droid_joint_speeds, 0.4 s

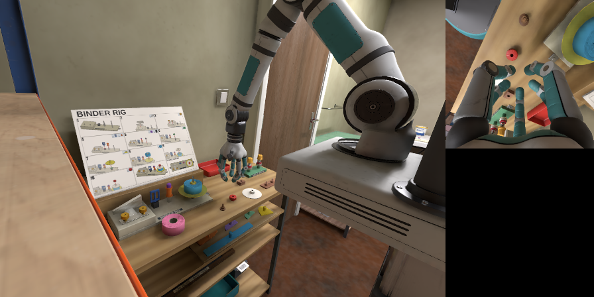R joints 0 33 124 1 22 16, 479 5 93, 0 1 -100, 96 -30 0, 36, tips 0 -26 147, 25 -8 147, 15 21 147, -15 21 147, -25 -8 147. Torso joints 784. Base. Camera -32 563 458, 68 -66 -31, -68 -73 7

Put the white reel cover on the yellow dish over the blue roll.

[0.52, 0.06, 0.19, 0.02, -0.23, -0.16, 0.88, 0.000, 0.024, -0.008, -0.032, 0.011, -0.012, -0.021, -0.026, -0.012, 0.021, -0.028, -0.012, 0.033, 0.011, -0.012, 0.000, 0.000, 0.000, 0.000]
